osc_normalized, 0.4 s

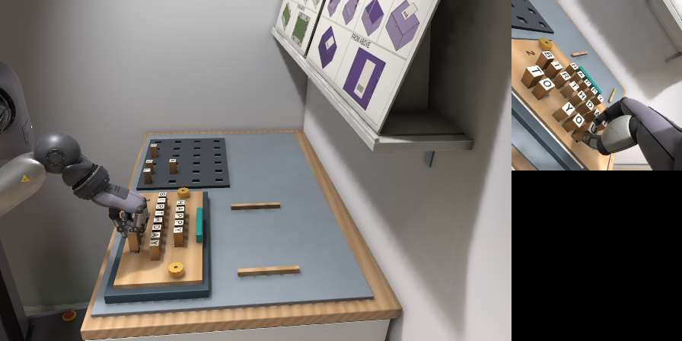R 355 -399 82, 1 0 -100, 98 -18 1, 5, tips 12 27 104, 13 51 105, 6 38 53, -8 35 47. Base. Camera 389 -1061 552, 26 84 -47, 96 -28 3

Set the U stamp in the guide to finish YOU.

[-0.002, -0.001, -0.056, 0.000, 0.000, 0.000, 1.00, 0.000, 0.000, 0.000, 0.000, 0.000, 0.000, 0.000, 0.000, 0.000, 0.000, 0.000, 0.000, 0.000, 0.000, 0.000]
